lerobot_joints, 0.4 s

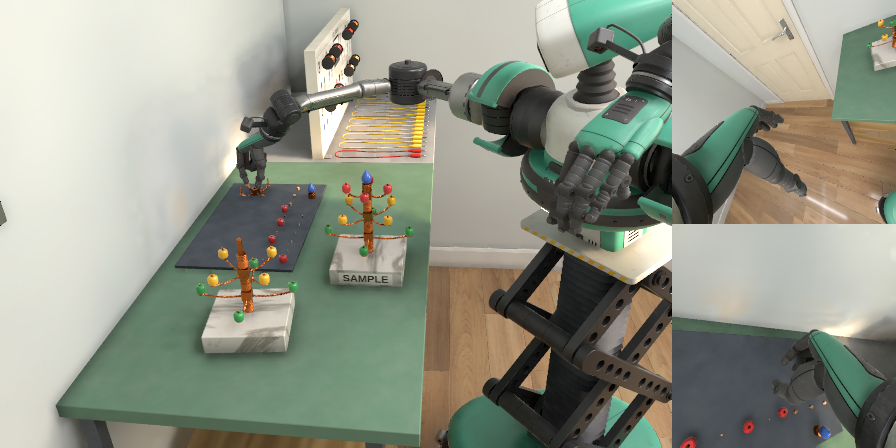R joints 88 88 -78 91 -125 76 -99, 497 -611 930, 12 4 -99, 32 -95 0, 15, tips 15 26 124, 15 68 125, 6 44 74, -10 40 66, -21 39 59. L joints 104 69 -41 121 89 -111 47, 401 269 1187, 0 0 -100, -100 0 0, 96, tips 15 12 123, 21 -106 124, 4 -106 125, -13 -107 122, -28 -104 102. Torso joints 204. Base. Camera 996 698 1537, -43 -77 -47, -86 51 -6
{"right_j1.pos": 88.4, "right_j2.pos": 88.3, "right_j3.pos": -77.7, "right_j4.pos": 91.3, "right_j5.pos": -125.0, "right_j6.pos": 75.7, "right_j7.pos": -99.1, "right_grip.pos": 16, "right_thumb_x.pos": 15.1, "right_thumb_y.pos": 26.1, "right_thumb_z.pos": 123.9, "right_index_x.pos": 14.9, "right_index_y.pos": 68.1, "right_index_z.pos": 125.5, "right_middle_x.pos": 6.3, "right_middle_y.pos": 43.9, "right_middle_z.pos": 74.2, "right_ring_x.pos": -9.8, "right_ring_y.pos": 40.0, "right_ring_z.pos": 66.1, "right_little_x.pos": -21.4, "right_little_y.pos": 39.2, "right_little_z.pos": 59.3, "left_j1.pos": 104.2, "left_j2.pos": 69.0, "left_j3.pos": -41.3, "left_j4.pos": 120.7, "left_j5.pos": 89.0, "left_j6.pos": -110.9, "left_j7.pos": 46.7, "left_grip.pos": 100, "left_thumb_x.pos": 15.1, "left_thumb_y.pos": 12.0, "left_thumb_z.pos": 123.1, "left_index_x.pos": 21.1, "left_index_y.pos": -105.7, "left_index_z.pos": 124.2, "left_middle_x.pos": 4.0, "left_middle_y.pos": -106.2, "left_middle_z.pos": 125.3, "left_ring_x.pos": -12.5, "left_ring_y.pos": -106.9, "left_ring_z.pos": 121.5, "left_little_x.pos": -28.1, "left_little_y.pos": -104.4, "left_little_z.pos": 102.2, "t1.pos": 204.1, "forward.pos": 0.0, "left.pos": 0.0, "turn_left.pos": 0.0}

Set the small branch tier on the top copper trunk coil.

{"right_j1.pos": 85.0, "right_j2.pos": 91.4, "right_j3.pos": -77.9, "right_j4.pos": 80.0, "right_j5.pos": -121.7, "right_j6.pos": 67.3, "right_j7.pos": -110.8, "right_grip.pos": 15, "right_thumb_x.pos": 15.2, "right_thumb_y.pos": 25.8, "right_thumb_z.pos": 124.0, "right_index_x.pos": 14.8, "right_index_y.pos": 67.6, "right_index_z.pos": 125.4, "right_middle_x.pos": 6.1, "right_middle_y.pos": 44.1, "right_middle_z.pos": 74.4, "right_ring_x.pos": -9.8, "right_ring_y.pos": 40.0, "right_ring_z.pos": 65.6, "right_little_x.pos": -21.2, "right_little_y.pos": 39.1, "right_little_z.pos": 58.9, "left_j1.pos": 104.2, "left_j2.pos": 68.9, "left_j3.pos": -41.3, "left_j4.pos": 120.7, "left_j5.pos": 89.0, "left_j6.pos": -110.9, "left_j7.pos": 46.7, "left_grip.pos": 100, "left_thumb_x.pos": 15.1, "left_thumb_y.pos": 12.0, "left_thumb_z.pos": 123.1, "left_index_x.pos": 21.1, "left_index_y.pos": -105.7, "left_index_z.pos": 124.2, "left_middle_x.pos": 4.0, "left_middle_y.pos": -106.2, "left_middle_z.pos": 125.3, "left_ring_x.pos": -12.5, "left_ring_y.pos": -106.9, "left_ring_z.pos": 121.5, "left_little_x.pos": -28.1, "left_little_y.pos": -104.4, "left_little_z.pos": 102.2, "t1.pos": 204.1, "forward.pos": 0.0, "left.pos": 0.0, "turn_left.pos": 0.0}
